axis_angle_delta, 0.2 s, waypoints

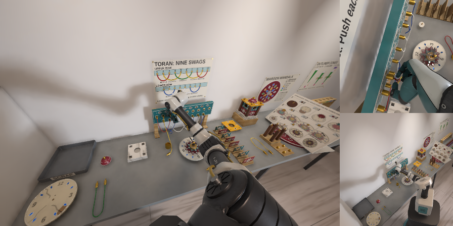R 520 -527 208, 68 32 -66, -42 -57 -71, 6, tips 18 31 107, 18 61 107, 7 44 70, -10 42 62, -22 40 56. Base. Head -45 35. Camera 57 -67 717, 58 -58 -58, -71 -71 0

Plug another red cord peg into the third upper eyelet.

position: -1.6 -0.3 0.6; rotation: -0.56 0.70 -0.44 1.1; gripper: 1.4; thumb: 0.0 -0.3 0.0; index: -0.1 0.6 0.1; middle: 0.0 0.0 0.1; ring: 0.0 0.0 0.2; little: 0.0 0.0 0.2
base: 0.0 0.0 0.0
